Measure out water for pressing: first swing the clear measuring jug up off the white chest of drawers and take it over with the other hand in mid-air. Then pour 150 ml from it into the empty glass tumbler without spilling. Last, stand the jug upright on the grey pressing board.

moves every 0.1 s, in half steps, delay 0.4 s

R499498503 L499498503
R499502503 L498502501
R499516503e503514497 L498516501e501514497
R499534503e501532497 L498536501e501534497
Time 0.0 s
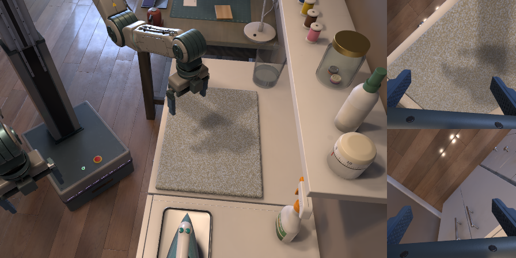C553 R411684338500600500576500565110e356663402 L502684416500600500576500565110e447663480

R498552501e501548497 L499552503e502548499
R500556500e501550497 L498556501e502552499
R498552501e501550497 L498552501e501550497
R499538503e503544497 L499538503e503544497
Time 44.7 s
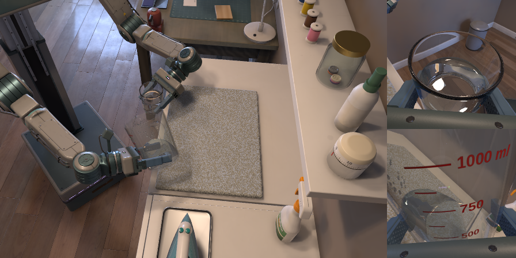C553 R486698380593515534536439429107e366682421 L468711439434544439432500573074e442703536

R509506507537504521500 L545494620500506500500
R513504510537506521500 L547494619500506500500
R516506513538510523500 L547496619
R519506516536512524500 L548496616500504500500
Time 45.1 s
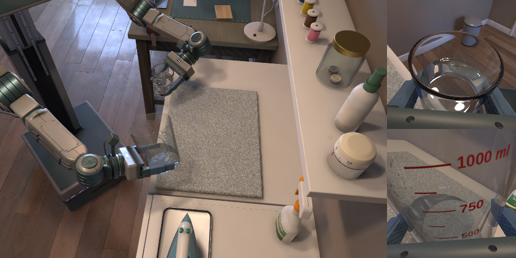C553 R487701379590522537543461418107e368678418 L476709460432544441434500575074e450697556

R533512527531518522500 L548500616
R544518538523522519500 L547506615498500501500
R551534546514526512500 L546518606500496500500
R546546548507528506500 L540530592500492500500
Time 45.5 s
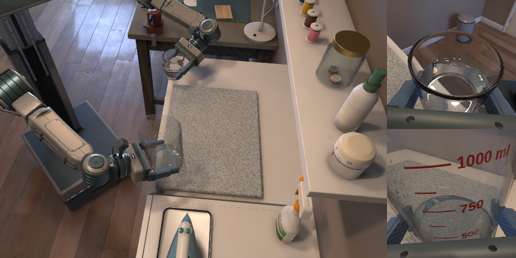C553 R491703381589525538543486411107e371674416 L485709480431544443436500577074e457687573

R530552546501522502500 L528542562502490499500
R512550540498516501500 L514550533
R499542533 L503548512502494499500
R493536531 L496542502
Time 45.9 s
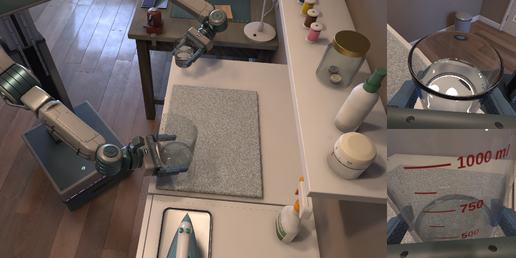C553 R499708387590530531531503405107e375672421 L494712500431543442436500577074e460677586

R494526526 L496532500
R495520524501500497510 L496526500499500498536
R494510518 L496514502
hold
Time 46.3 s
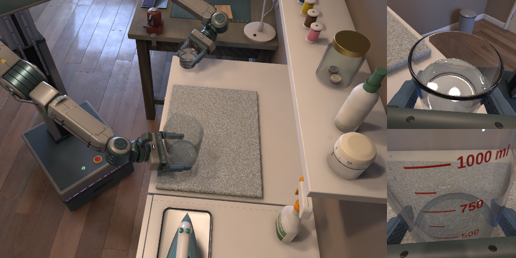C553 R502717394592531522522503403107e377675428 L497721506434543439432500574074e459676588

R493496503500500500500
hold
hold
hold
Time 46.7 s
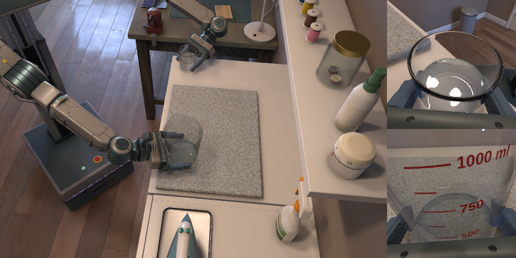C553 R502721397593530522522503403107e377676430 L497726506434544439432500573087e458679586

R496496502
hold
hold
hold
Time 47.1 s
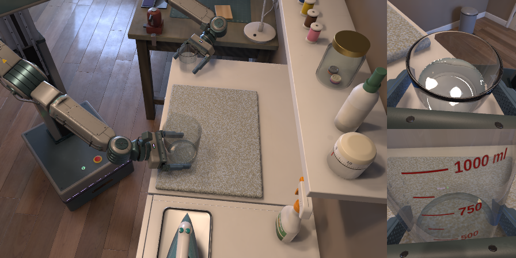C553 R502721397593530522522503403110e376677430 L497726506434544439432500573110e458679586

hold
hold
hold
L498498501
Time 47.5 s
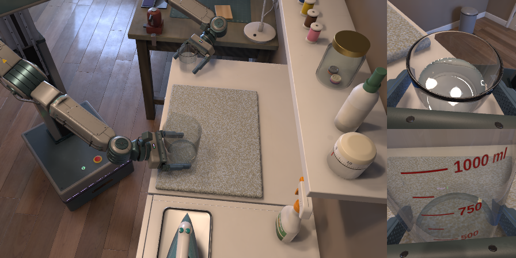C553 R502721397593530522522503403110e377677430 L497726506434544439432500573110e458679586

hold
hold
L498496501
hold
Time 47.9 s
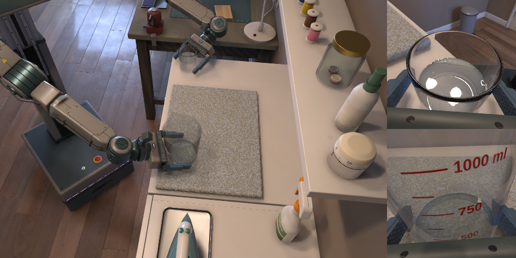C553 R502721397593530522522503403110e377677430 L497726506434544439432500573110e458679586

hold
R486492497 L508496508
R475486493 L518496518
R459480489 L531492533
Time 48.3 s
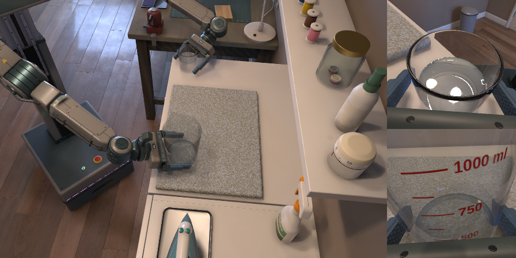C553 R502721397593530522522503403110e377677430 L497726506434544439432500573110e458679586

R446474485 L541486542
R435468479 L548466547
R428462471 L551444550
R423456465 L548432547
